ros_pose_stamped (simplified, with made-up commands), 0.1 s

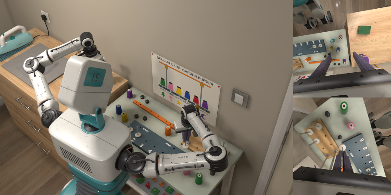R 436 -247 146, 13 12 -98, -72 70 -1, 6. L 442 310 326, 8 -1 -100, 14 99 0, 90. Base. Camera -547 -761 1554, 57 43 -70, 56 -83 -6
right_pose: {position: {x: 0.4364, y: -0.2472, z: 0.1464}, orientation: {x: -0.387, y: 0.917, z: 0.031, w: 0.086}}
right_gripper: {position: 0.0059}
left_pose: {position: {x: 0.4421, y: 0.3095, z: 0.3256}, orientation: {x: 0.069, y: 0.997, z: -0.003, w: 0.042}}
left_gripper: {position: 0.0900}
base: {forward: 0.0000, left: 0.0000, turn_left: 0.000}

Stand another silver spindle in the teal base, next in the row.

right_pose: {position: {x: 0.3990, y: -0.2113, z: 0.1434}, orientation: {x: -0.363, y: 0.928, z: 0.030, w: 0.081}}
right_gripper: {position: 0.0000}
left_pose: {position: {x: 0.4421, y: 0.3097, z: 0.3256}, orientation: {x: 0.069, y: 0.997, z: -0.003, w: 0.043}}
